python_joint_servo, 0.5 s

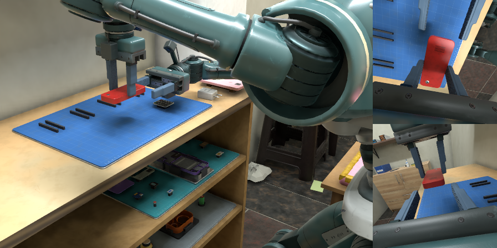R joints 46 28 -57 80 -40 49 -89, 502 34 94, 1 100 0, 100 -1 1, 67. L joints 111 25 -112 87 110 -79 146, 503 108 121, 0 1 -100, -100 1 0, 46. Torso joints 309. Base. Camera -154 793 458, 52 -75 -41, -82 -57 1
right.servo_j([0.811, 0.482, -0.987, 1.402, -0.693, 0.853, -1.546])
right.gripper.move(0.067)
left.servo_j([1.935, 0.434, -1.953, 1.515, 1.913, -1.381, 2.545])
left.gripper.move(0.046)
torso.move(0.309)
base.move(0.000, 0.000, 0.000)

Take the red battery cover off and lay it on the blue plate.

right.servo_j([0.813, 0.470, -0.995, 1.406, -0.702, 0.832, -1.539])
left.servo_j([1.926, 0.390, -1.941, 1.491, 1.916, -1.383, 2.567])
left.gripper.move(0.036)
